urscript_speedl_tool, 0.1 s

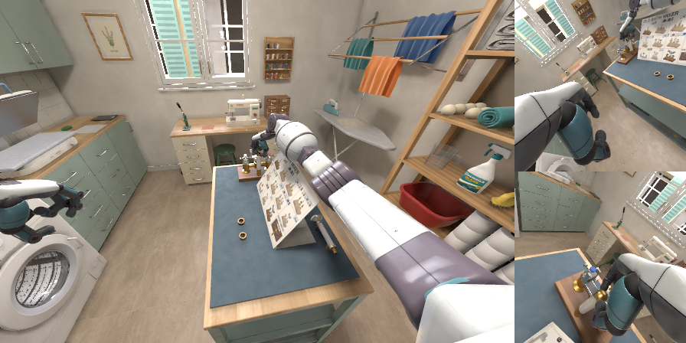R 13 520 877, 1 100 -1, -63 1 77, 11, tips 24 36 133, 26 79 136, 9 54 93. L -496 364 273, 0 100 -1, -12 -1 -99, 17, tips 24 -32 133, 25 -85 135, 8 -54 93. Base. Camera 707, 0 59 81, 100 0 0

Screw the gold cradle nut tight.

speedl(in_tool([-0.001, -0.006, 0.002, -0.03, 0.00, 1.42]), a=5) # right
rq_move(255) # right
set_thumb([0.000, 0.034, -0.015]) # right
set_index([0.004, -0.023, -0.009]) # right
set_middle([0.000, 0.000, 0.000]) # right
speedl(in_tool([0.000, 0.000, 0.000, 0.00, 0.00, 0.00]), a=5) # left
rq_move(218) # left
set_thumb([0.000, 0.000, 0.000]) # left
set_index([0.000, 0.000, 0.000]) # left
set_middle([0.000, 0.000, 0.000]) # left
set_base([0.000, 0.000, 0.00])
